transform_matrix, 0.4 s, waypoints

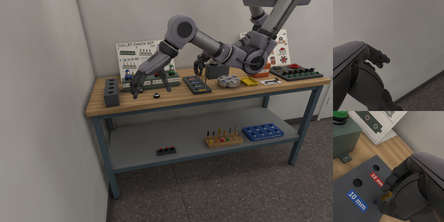R 190 -392 891, 0 0 -100, 28 -96 0, 17, tips 15 29 124, 22 60 125, 5 62 125, -11 40 66, -27 38 60. L 569 255 1085, 0 0 -100, -100 0 0, 96, tips 15 12 123, 26 -105 124, 5 -106 125, -16 -106 122, -40 -102 103. Base. Camera 612 882 1357, -12 -86 -49, -98 17 -5
right matrix: 0.960 0.280 0.003 0.190 0.280 -0.960 0.002 -0.392 0.004 -0.001 -1.000 0.891; gripper: 0.017; thumb: 0.015 0.029 0.124; index: 0.022 0.060 0.125; middle: 0.005 0.062 0.125; ring: -0.011 0.040 0.066; little: -0.027 0.038 0.060
left matrix: -0.001 -1.000 0.000 0.569 -1.000 0.001 0.000 0.255 0.000 0.000 -1.000 1.085; gripper: 0.096; thumb: 0.015 0.012 0.123; index: 0.026 -0.105 0.124; middle: 0.005 -0.106 0.125; ring: -0.016 -0.106 0.122; little: -0.040 -0.102 0.103
base: 0.000 0.000 0.000

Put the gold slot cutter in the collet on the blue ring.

right matrix: 0.960 0.280 0.004 0.190 0.280 -0.960 0.002 -0.392 0.004 -0.001 -1.000 0.882; gripper: 0.005; thumb: 0.015 0.034 0.124; index: 0.021 0.053 0.125; middle: 0.005 0.054 0.125; ring: -0.012 0.040 0.066; little: -0.027 0.038 0.059
